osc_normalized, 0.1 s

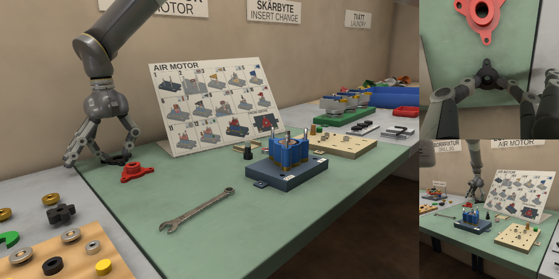R 753 223 31, 0 0 -100, 13 99 0, 33, tips 0 -30 175, 30 118 163, 0 27 177, -30 119 162. Base. Camera 46 424 250, 76 -58 -28, -62 -78 -7

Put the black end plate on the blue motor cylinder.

[0.000, 0.000, 0.000, 0.000, 0.000, 0.000, 0.76, 0.000, 0.006, 0.000, 0.000, -0.010, 0.003, 0.000, -0.006, -0.006, 0.000, 0.000, 0.000, 0.000, 0.000, 0.000]
